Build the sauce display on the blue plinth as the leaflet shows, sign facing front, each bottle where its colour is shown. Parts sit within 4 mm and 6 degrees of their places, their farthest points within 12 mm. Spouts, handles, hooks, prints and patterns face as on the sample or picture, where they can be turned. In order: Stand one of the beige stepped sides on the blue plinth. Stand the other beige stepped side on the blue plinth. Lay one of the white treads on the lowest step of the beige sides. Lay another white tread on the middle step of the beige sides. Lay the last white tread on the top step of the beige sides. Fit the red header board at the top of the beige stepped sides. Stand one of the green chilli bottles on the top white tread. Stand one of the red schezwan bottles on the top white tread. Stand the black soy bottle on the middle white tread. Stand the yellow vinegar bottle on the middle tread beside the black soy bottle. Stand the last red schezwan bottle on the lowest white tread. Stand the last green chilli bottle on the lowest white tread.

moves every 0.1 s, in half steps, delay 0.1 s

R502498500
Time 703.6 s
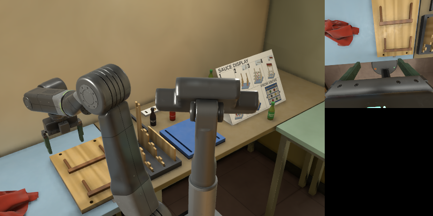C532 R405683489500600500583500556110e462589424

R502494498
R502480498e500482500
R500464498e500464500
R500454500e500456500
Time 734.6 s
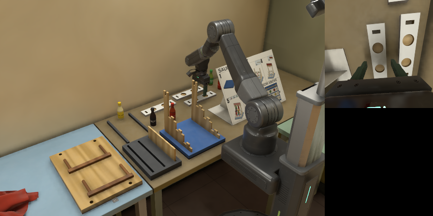C532 R552742688500600500443500582069e565621620

R500546497500500500496
R500550497
R501536498
R501520498
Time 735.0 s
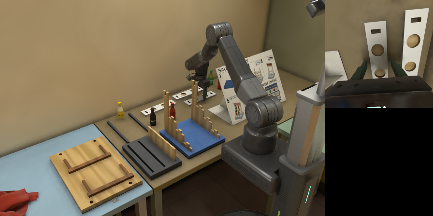C532 R552750687500600500443500582069e564626622

hold
hold
R500498497500500500460
R500498497500500500460
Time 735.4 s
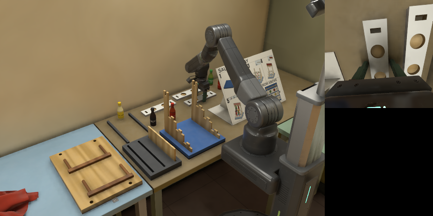C532 R552753687500600500443500582055e563628623

R500498497500500500490
R501498498500500500490
R501498498500500500490
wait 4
R495466493
R487432487
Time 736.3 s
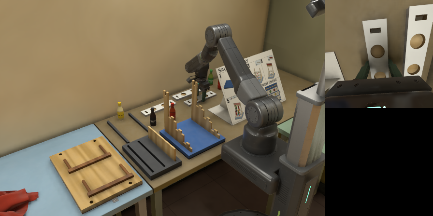C532 R552753687500600500443500582052e563628623

R476408475
R470402464
R465398458
R463400454
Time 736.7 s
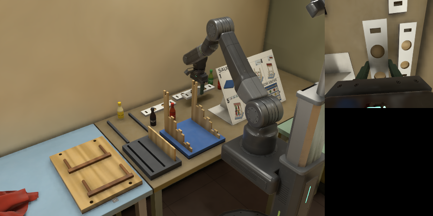C532 R548736683500600500443500582052e564616614

R464404449
R464406444
R465408439
R467410436
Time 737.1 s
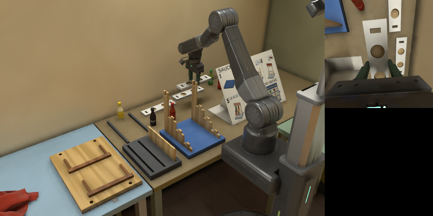C532 R539712671500600500443500582052e565599596

R471414429
R472418424
R475424417
R479430412
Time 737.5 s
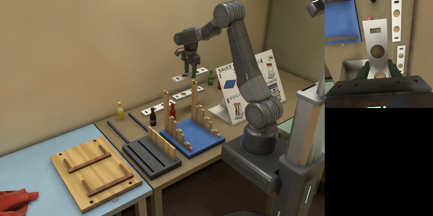C532 R532694655500600501443500582052e569589580

R483436408
R487444403
R492454397
R496462392
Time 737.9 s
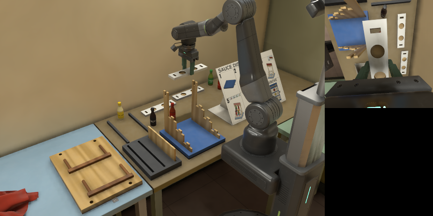C532 R529682638500600501443500582052e574582567

R501476389
R505490387
R511508390
R517526392
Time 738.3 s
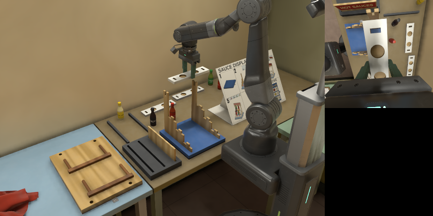C532 R529677614500600501443500582052e584577552

R521544400
R524558408
R525572420
R526582428
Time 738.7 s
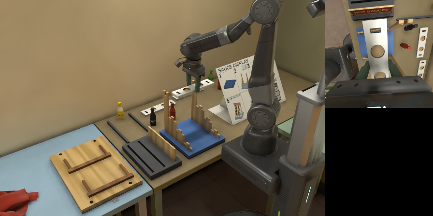C532 R533686592500600501443500582052e592575544

R527590436
R528592445
R526596454
R525600461
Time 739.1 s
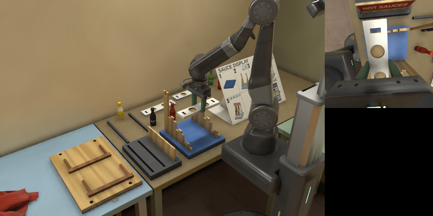C532 R539708576500600500443500582052e583576544

R521602468
R515598479
R505582494
R499560504
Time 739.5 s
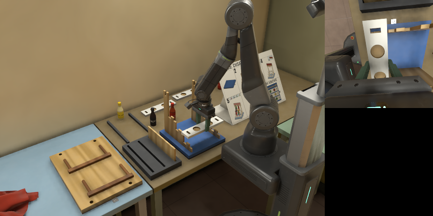C532 R543727571500600500443500582052e565582548

R499530507
hold
R503498500
hold
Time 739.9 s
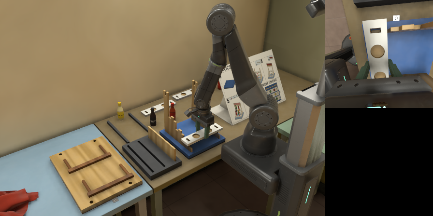C532 R542736572500600500443500582052e553587552

hold
R502504501
R503508500
R501510498
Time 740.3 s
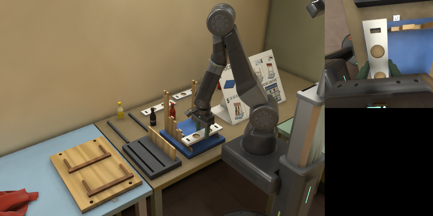C532 R542736571500600500443500582052e552588552

R501508498
R502508501
R502508501
R503510500
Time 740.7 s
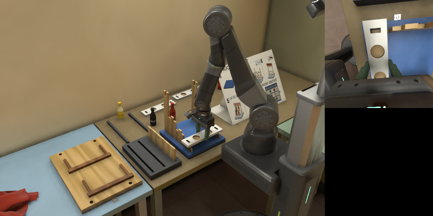C532 R542738571500600500443500582052e549590553

R501510498
R501508498
R500508500500500500500
R503510500
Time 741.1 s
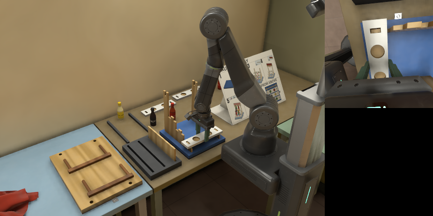C532 R542740571500600500444500583052e547591553

R503508500
R503504500
hold
hold
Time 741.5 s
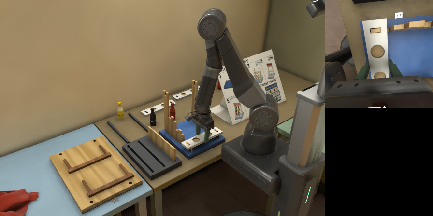C532 R542742571500600500444500583052e545592554

R500502500500500500517
R500500500
hold
hold
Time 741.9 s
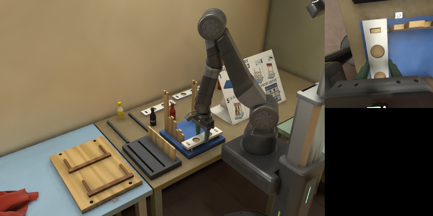C532 R542742571500600500444500583052e545592554

hold
R503498500
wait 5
R503500503
hold
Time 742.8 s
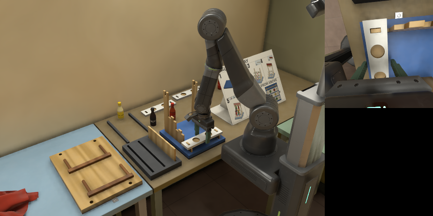C532 R542742571500600500444500583069e545592554

hold
hold
R501470498
R500438503
R496426515
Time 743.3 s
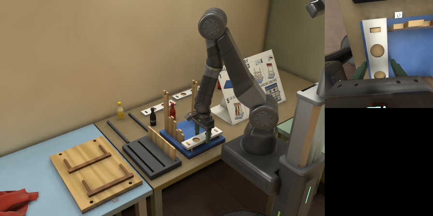C532 R542737572500600500444500583069e554587552

R486430533
R473436558
R463444579
R454454592
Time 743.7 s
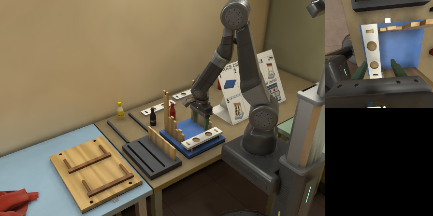C532 R538722581500600500444500583069e568581553

R452462595
R449470596
R448474597
R445480597
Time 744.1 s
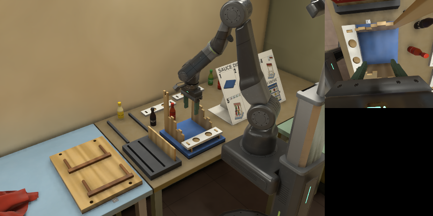C532 R529715599500600500444500583069e567583559

R442484595
R438490594502498501500
R438498594
R437512591
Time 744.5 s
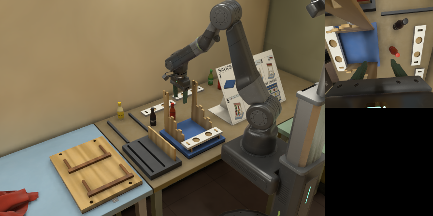C532 R514712623500600500443500582069e556591573

R437524588
R441536586
R446546583
R451554581
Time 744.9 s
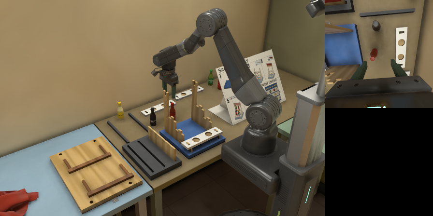C532 R501718642500600500443500582069e544605586

R453562578
R458570569500498500500
R466576560
R477568540502500501500
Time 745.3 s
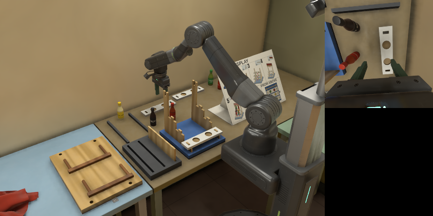C532 R491730657501600499442501582069e536618596

R488554521
R496530507
hold
R501498498
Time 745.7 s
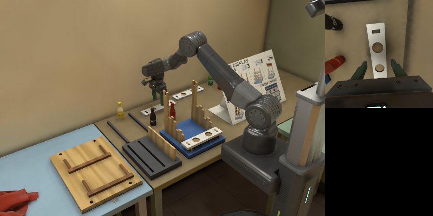C532 R488742663500600500442500582069e532630602

hold
hold
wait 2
R503496497
hold
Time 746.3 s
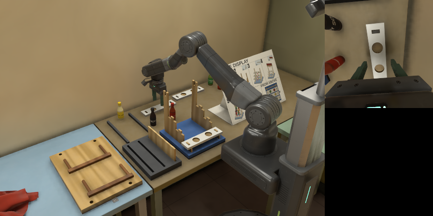C532 R488742663500600500442500582069e532630602

R501498498
hold
hold
R501522498
R501546498500500500496
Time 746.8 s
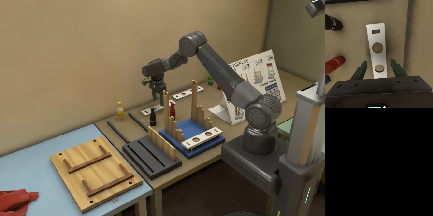C532 R488744663500600500442500582069e531630602

R503552497
R501538498
R504520498
hold
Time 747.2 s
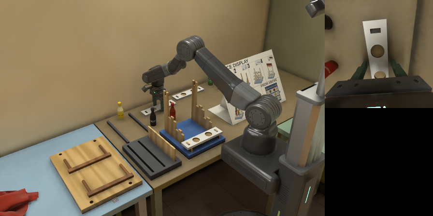C532 R488753663500600500442500582065e529636604

hold
R501498498500500500460
R501498498500500500460
R501498498500500500490
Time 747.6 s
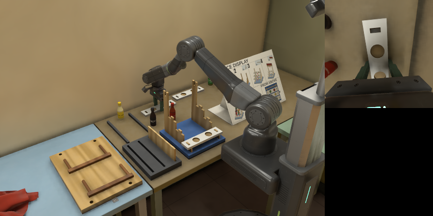C532 R488753663500600500442500582052e529636604

R501498498500500500490
R501498498500500500490
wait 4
R503466497
R505432494
R508406484
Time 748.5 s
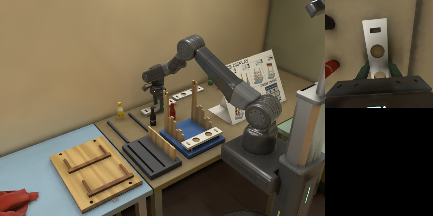C532 R488746662500600500442500582052e531631602

R515398473
R518396463
R523398457
R525402451500502500500
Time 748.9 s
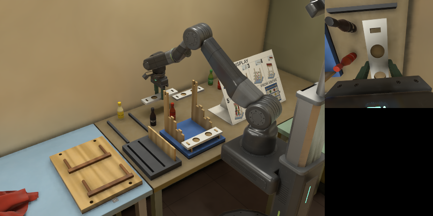C532 R491727656500600500442500582052e536618596

R528406448
R530410442
R531410438
R534414434
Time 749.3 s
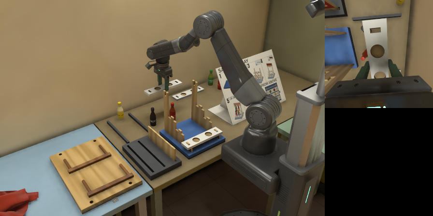C532 R497707644500600501443499582052e546602584

R537418434
R539422431
R542424428
R544430425498502499500
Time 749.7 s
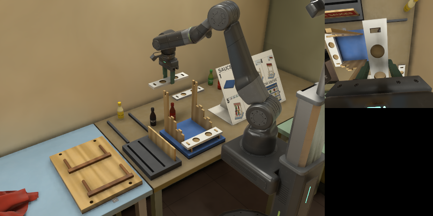C532 R505690629500600501443499582052e559589570

R548438420
R554450417
R560462415
R561486418
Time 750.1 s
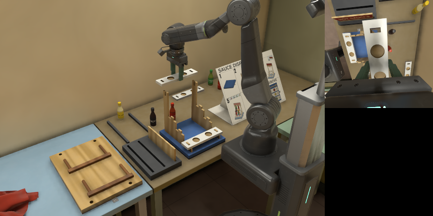C532 R517677610500600500444500583052e578578553

R560510422
R555540428
R550562437
R539582447
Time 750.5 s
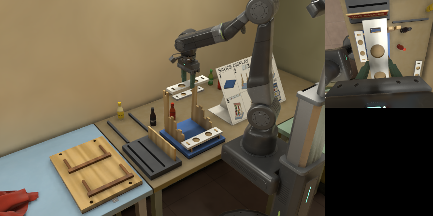C532 R529684594501600500444500583052e589576545

R530592455
R522600464
R516602472
R509602479
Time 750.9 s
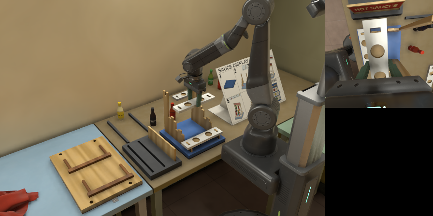C532 R534706586501600500444500583052e580577548

R504598485
R499582494
R497560500
R499530502
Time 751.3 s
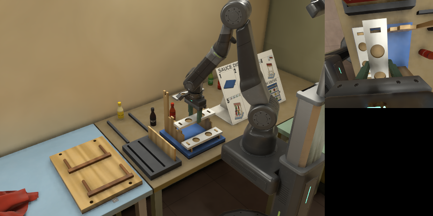C532 R534723584501600500444501583052e567582553

R502508501
hold
hold
hold
R503502500
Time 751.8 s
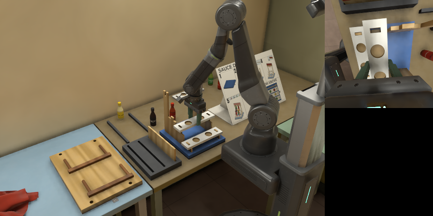C532 R534725584501600500444500583052e562584555

R503508500
R503510500
R501508498502500501500
R500508500
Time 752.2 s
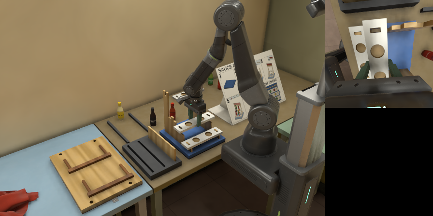C532 R534727584501600500444500583052e561584556

R500508500
R502508501
R503508500
R501510498
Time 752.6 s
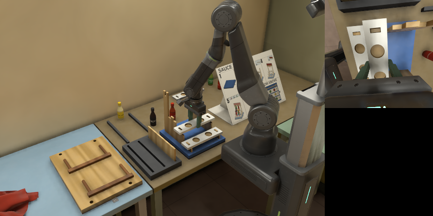C532 R534729584500600501444500583052e559585556

R501510498
R503508500
R503506500
R503504500
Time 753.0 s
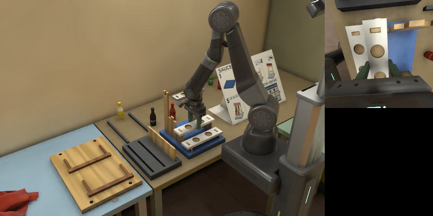C532 R534731584500600500444500583052e556587557

hold
hold
R500502500500500500517
R500500500
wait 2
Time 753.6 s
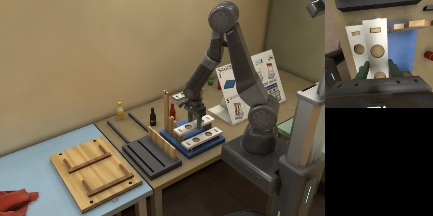C532 R534731584500600500444500583066e556587557

R503498500
hold
hold
hold
R500472500
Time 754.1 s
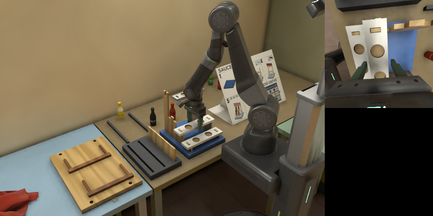C532 R534731584500600500444500583069e556587557

R499446502
R498438509
R489444522
R474454546
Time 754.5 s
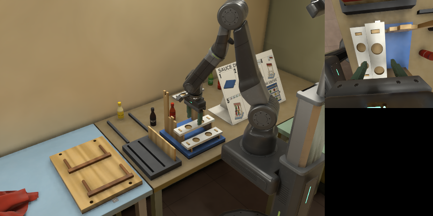C532 R533720586500600500444500583069e567581554

R462464567
R455478582
R454488589500500500504
R458498595
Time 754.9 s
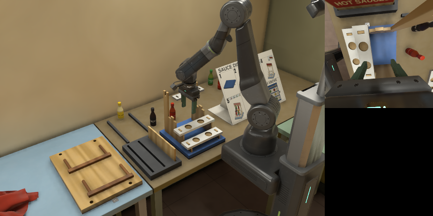C532 R526714598500600500444500583069e566583558

R461502597502500501506
R466508600
R474510600502500501508
R482516602
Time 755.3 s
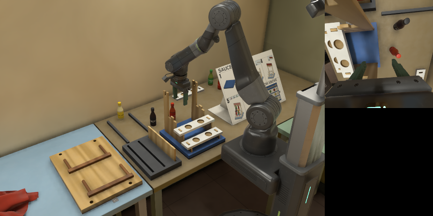C532 R517714620500600500444500583075e558589570

R492520603
R504522602
R513524600500500500504
R520526598
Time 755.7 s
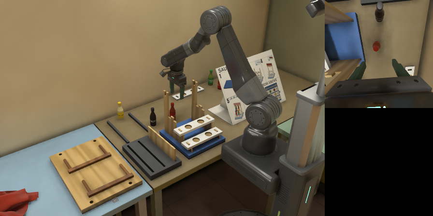C532 R514719642500600500444500583077e553598585

R526528597
R530528595
R533530595
R537530593
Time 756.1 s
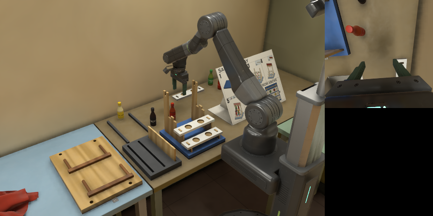C532 R520726666500600499444501583081e552611603

R540530593
R540532593
R539534590
R539534584
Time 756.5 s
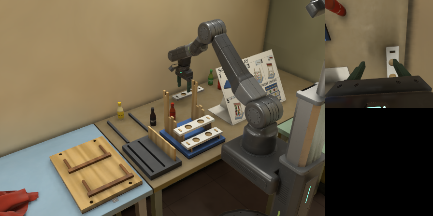C532 R529733687500600499444501583081e555624616

R537534578
R528534560
R519530539
R510516519
